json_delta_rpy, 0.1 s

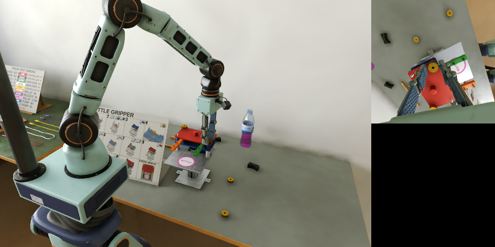R 367 -303 236, 1 -1 -100, -98 20 -1, 35. Base. Camera -457 -562 743, 81 35 -46, 40 -92 0

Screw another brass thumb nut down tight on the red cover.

{"arm": {"position": {"x": 0.3, "y": -0.1, "z": -0.2}, "rotation": {"roll": 0.3, "pitch": 0.4, "yaw": 9.1}}}
